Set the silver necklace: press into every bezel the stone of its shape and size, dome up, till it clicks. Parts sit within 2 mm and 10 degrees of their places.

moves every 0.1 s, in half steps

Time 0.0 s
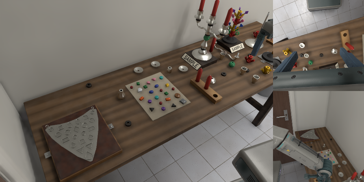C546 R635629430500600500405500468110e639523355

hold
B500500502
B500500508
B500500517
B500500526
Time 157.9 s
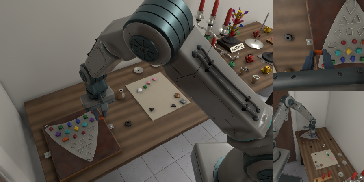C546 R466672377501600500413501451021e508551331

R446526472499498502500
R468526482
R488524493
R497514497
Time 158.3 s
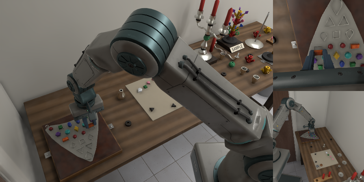C546 R458678373500600500413500450021e504557329

hold
hold
hold
hold
R502504501
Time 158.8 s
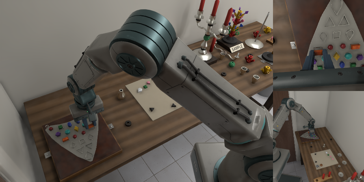C546 R458678373500600500413500450021e503557329

R500510503
R499514502
R500514500
R500512500
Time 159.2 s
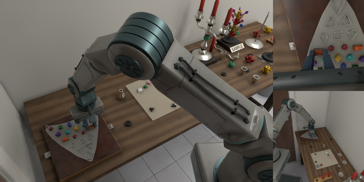C546 R458681373500600500413500450021e502559330

R500510500
R499506502
hold
hold
R499504502500500500510
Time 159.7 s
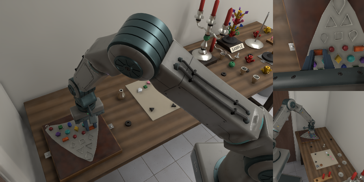C546 R458682373500600500413500450021e502559331

R499504502500500500506
R500504500
hold
R501494498
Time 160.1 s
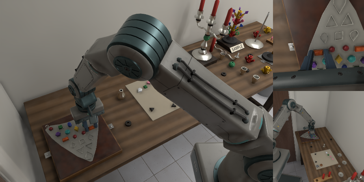C546 R458683373500600500413500450027e502560331

R500484500
R500480500
R500486500
R500496500500500500473
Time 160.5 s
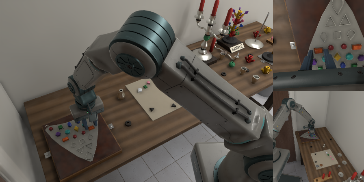C546 R458679373500600500413500450027e503558330

R500502500
R500508500
R500516500
R500520500
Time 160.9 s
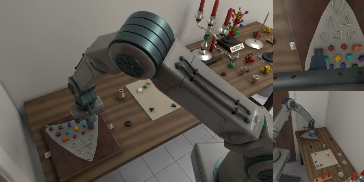C546 R458680373500600500413500450000e503558330

R500528500
R500530500
hold
R500530500
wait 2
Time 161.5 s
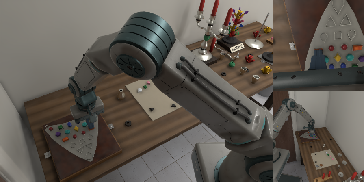C546 R458681373499600500413499450000e503559331

R500516500
R500504500
R500490500
R502476504502498501524
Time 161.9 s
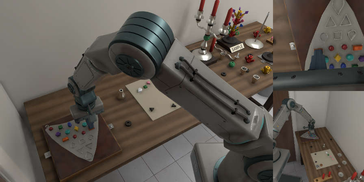C546 R458680373500600499413500450000e503558330

R516466515
R533466532500494500500
R551470552500484500500
R562472563500474500500
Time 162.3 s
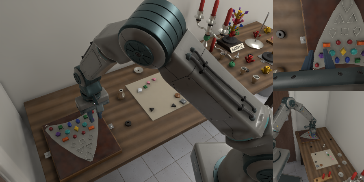C546 R465673379500600500417500445024e508552333

R567476567500468500500
R565482568500464500500e536482542
R565484568500462500500e536488542
R566488568501462498500e539490547
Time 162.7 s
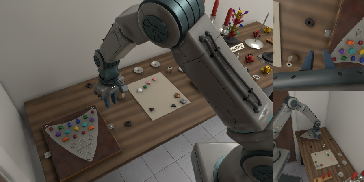C546 R479669394499600500434499425024e517548343

R567490570501462498500e542492550
R563492572500462500500e539496550
R563498572500462500500
R563504572500462500500
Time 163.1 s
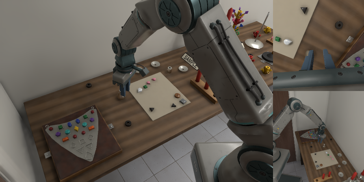C546 R493667409500600500457500410024e526547354

R562506573502462501500
R560508575502462501500
R559514573500462500500
R558520575500462500500
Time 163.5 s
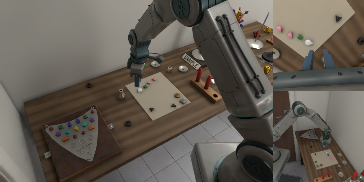C546 R507669425500600500485500401024e534551366

R556522577502462501500
R556522574502464501500
R556526574501468498500
R553530571501472498500
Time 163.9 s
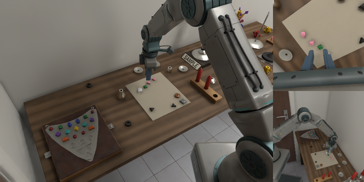C546 R519674441500600500512500401024e542558378

R542532560502482501500
R533532545502492501500
R518530525
R505526509
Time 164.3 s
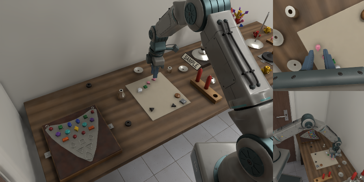C546 R527681451500600500520500402024e547566386

R502514501500500500500
hold
hold
hold
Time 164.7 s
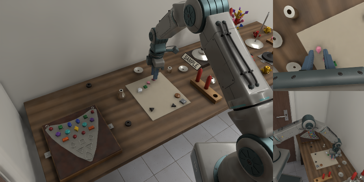C546 R527683451500600500521500402024e547568386

R500506500500508500500
R500514500500514500500
R498518499500512500500
R500518500500506500500
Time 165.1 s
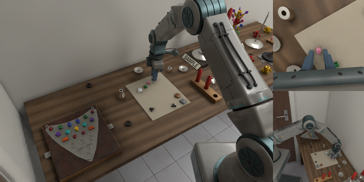C546 R527686451500600500513500401024e546569387

R501514498500504500500
R501508498
hold
R500500500
R500500500500500500476
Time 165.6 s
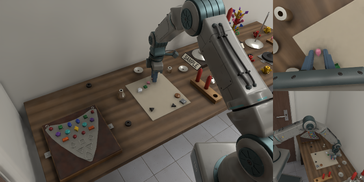C546 R527687451500600500512500401024e546570387

hold
hold
hold
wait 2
R500486500
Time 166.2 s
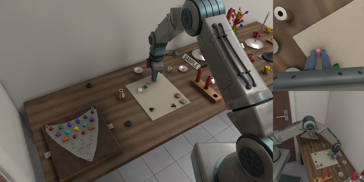C546 R527688451500600500512500401014e546570387

R498472499
R489460486
R477456468500502500500
R459458446500508500500
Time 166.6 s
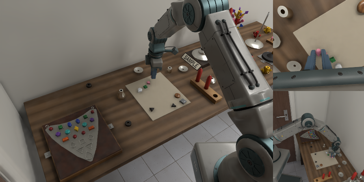C546 R524680448500600500511500401014e545564383

R445462428500516500500
R437466418498526499500
R434468416498532499500
R434472413498532499500
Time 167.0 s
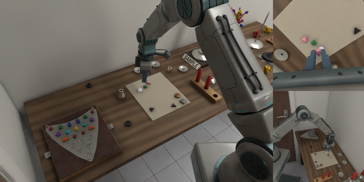C546 R511672431500600500494500400014e537554371

R434474413500532500500
R433476415500534500500
R432480416498534499500
R430484415498534499500
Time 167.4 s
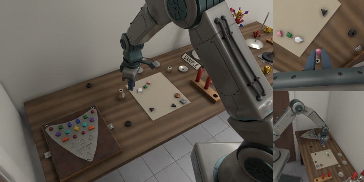C546 R497667413500600500469500405014e529548357

R430488415500532500500
R428492414499532502500
R430498415497534500500
R429502416498534499500
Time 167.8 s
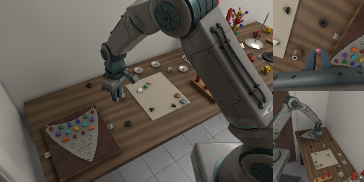C546 R481665395500600500446500416014e521546344

R427506418500534500500
R426510417500534500500
R427514418500534500500
R427518418500532500500e455524438
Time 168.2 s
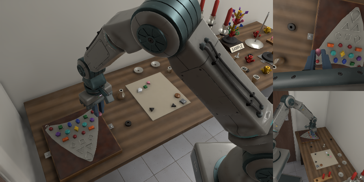C546 R465667377500600500427500432014e512548332

R429520419500532500500
R429524422500528500500
R436524430499520502500
R447526442499512502500
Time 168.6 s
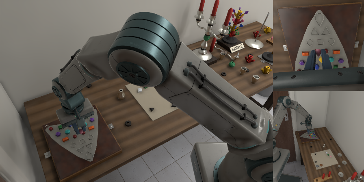C546 R450672360500600500415500448014e503555320

R461526456
R477528474500502500500
R490524490
hold
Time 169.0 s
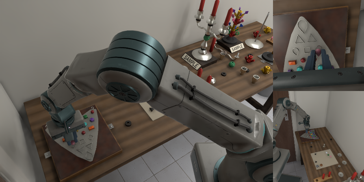C546 R444678354500600500413500450014e499560317

R500504500
R500500500
hold
R500500500
R500504500
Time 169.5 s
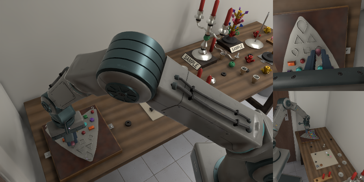C546 R444678354500600500413500450014e498560317

R499510502
R499514502
R499512502
R500510500
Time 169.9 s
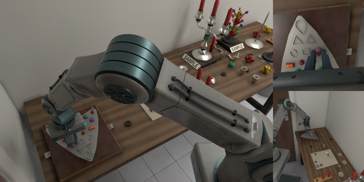C546 R444681354500600500413500450014e497562318

R500510500
R502508501
hold
hold
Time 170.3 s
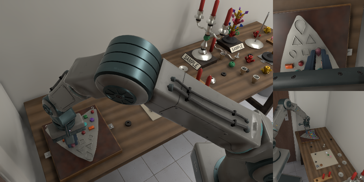C546 R444682354500600500413500450014e497562318

R502506501500500500510
R502506501500500500507
hold
hold
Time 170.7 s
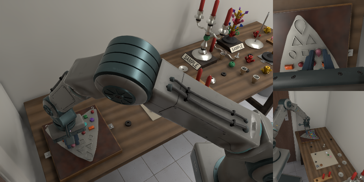C546 R444683354500600500413500450021e497563318

R500492500
R500484500
R500480500
R500486500
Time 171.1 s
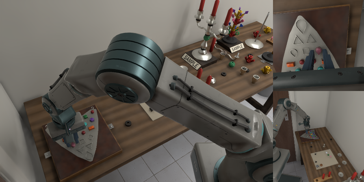C546 R444679354499600500413500450021e498561318

R500496500500500500479
R500502500
R500508500
R500516500
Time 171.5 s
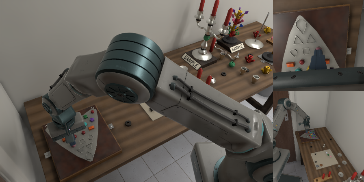C546 R444680354500600500413500450000e498561318

R500520500
R500526500
R500530500
hold
hold
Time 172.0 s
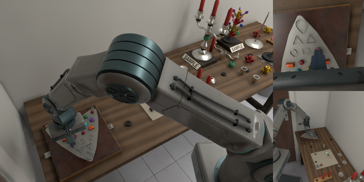C546 R444680354499600500413499450000e498562318

R500516500
R500504500
R500490500
R503476503500500500522
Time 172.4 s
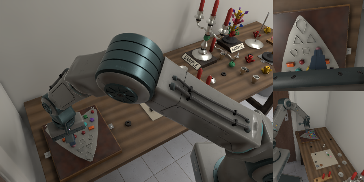C546 R444679354500600500413500450000e498561318

R517466517500504500500
R534466535500510500500
R550468553500526500500
R561474565500544500500
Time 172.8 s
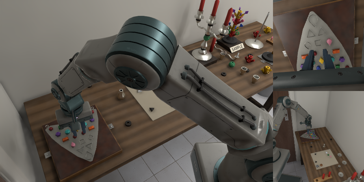C546 R452672363500600500407500463022e503555320

R564478567500558500500
R562482566500566500500
R561484562500568497500
R561486562500568497500
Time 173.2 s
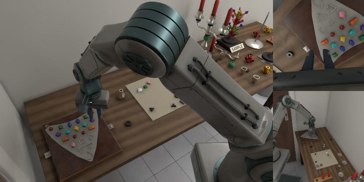C546 R466668376500600500401500511022e506551324

R559488563500570500500
R561490565500570500500
R560492566500568500500
R560496566501568498500
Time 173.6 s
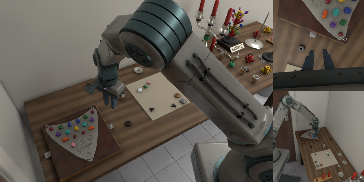C546 R479666391500600500419500559022e508551328

R560500566500568497500
R557502567498568499500
R555504568500568500500
R555508568500568500500e491528534
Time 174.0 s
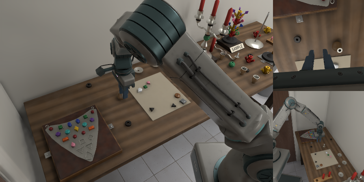C546 R491666405500600500459500591022e508554335

R555512568500568500500
R553514568501570498500
R553516568500570500500
R551518570500568500500
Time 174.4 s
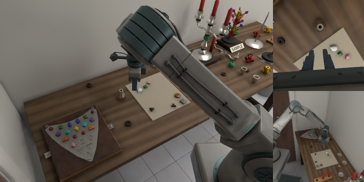C546 R503670420500600499510501599022e506562344

R550522572500568500500
R550524572501568498500
R550528574501560498500
R550530574500548500500
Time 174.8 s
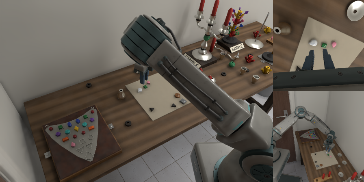C546 R514675436501600500554500584022e507572357

R544534564500528500500
R531534548502512501500
R517530527
R507524511
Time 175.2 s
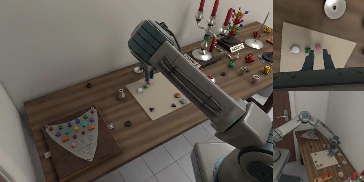C546 R520682444500600500562500579022e510580367

R500514503
hold
R500500500
hold
R500500500500498500500
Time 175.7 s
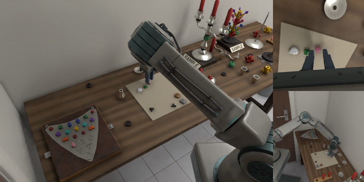C546 R520683445500600500561500579022e510582368

R497506500500486500500
R496512502500474500500
R496514502500476500500
R497514500500486500500
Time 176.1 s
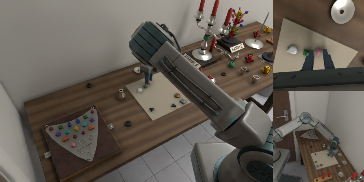C546 R519686445500600500549500587022e511582369

R497512500500494500500
R500508500
hold
hold
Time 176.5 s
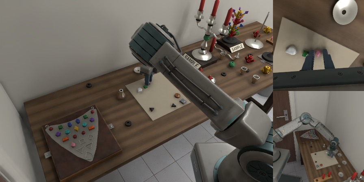C546 R519687445500600500548500588022e511583369

R498500499500500500478
hold
R500500500
hold
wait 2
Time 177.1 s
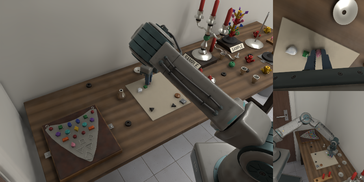C546 R519687445500600500548500588014e511583369

R500486500
R498472499
R493462487500498500500
R484460469500492500500e485468465
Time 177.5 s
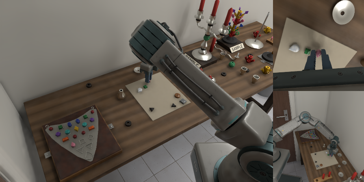C546 R518682444500600500547500588014e511580368

R472460452500476500500
R464464437500458500500
R463472434500446500500
R465478438500438500500
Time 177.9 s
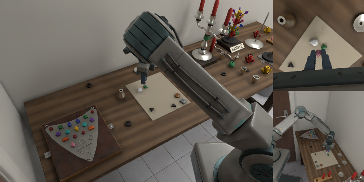C546 R511675432500600500521500598014e508570357

R464480443500436500500
R464482443498434499500
R465482441498434499500
R464484443500436500500
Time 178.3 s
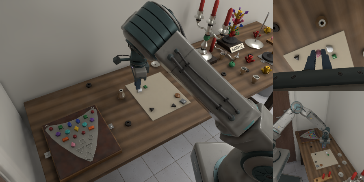C546 R503671419500600500473500596014e509560348

R461486443500436500500
R461490443500436500500
R461492443500436500500
R461492443499436502500
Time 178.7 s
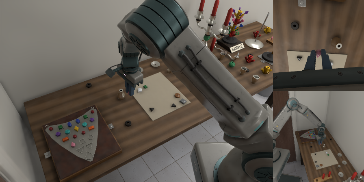C546 R495668407500600500431500572014e510553340

R460494444499436502500
R457496445500434500500
R457500445500434500500
R458502443500436500500
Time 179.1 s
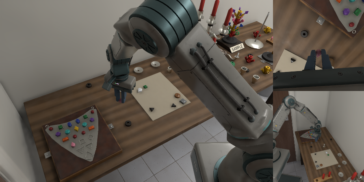C546 R486668395500600500405500531014e512549335

R457502445500436500500e499494476
R456504446500436500500e496496479
R456508446500436500500e495498483
R455510448499436502500
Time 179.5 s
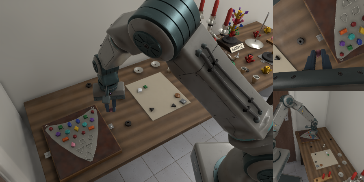C546 R477669383500600500401500483014e511548331

R456510446499436502500
R456512446500436500500
R453514444502442501500
R451520440500452500500
